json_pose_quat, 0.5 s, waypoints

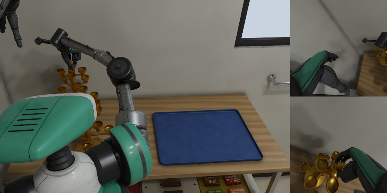R 699 -250 295, 0 -1 -100, 78 -63 1, 12, tips 3 34 121, 25 61 124, 3 62 125, -10 41 57, -21 40 52. L 480 -4 586, 11 3 -99, -95 -28 -12, 96, tips 15 12 123, 21 -106 124, 4 -106 125, -13 -107 122, -28 -104 102. Base. Camera -485 89 967, 68 -44 -58, -54 -84 1
{"right": {"position": [0.699, -0.250, 0.295], "rotation": [0.004, 0.901, 0.433, -0.001], "gripper": 0.012, "thumb": [0.003, 0.034, 0.121], "index": [0.025, 0.061, 0.124], "middle": [0.003, 0.062, 0.125], "ring": [-0.010, 0.041, 0.057], "little": [-0.021, 0.040, 0.052]}, "left": {"position": [0.480, -0.004, 0.586], "rotation": [0.047, -0.800, 0.597, -0.034], "gripper": 0.096, "thumb": [0.015, 0.012, 0.123], "index": [0.021, -0.106, 0.124], "middle": [0.004, -0.106, 0.125], "ring": [-0.013, -0.107, 0.122], "little": [-0.028, -0.104, 0.102]}, "base": [0.000, 0.000, 0.000]}

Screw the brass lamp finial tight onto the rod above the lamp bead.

{"right": {"position": [0.697, -0.249, 0.297], "rotation": [0.003, 0.910, 0.414, -0.003], "gripper": 0.000, "thumb": [0.017, 0.054, 0.115], "index": [0.023, 0.052, 0.121], "middle": [0.005, 0.051, 0.120], "ring": [-0.010, 0.043, 0.056], "little": [-0.021, 0.041, 0.051]}, "left": {"position": [0.478, -0.004, 0.586], "rotation": [0.047, -0.800, 0.597, -0.035]}, "base": [0.000, 0.000, -0.001]}
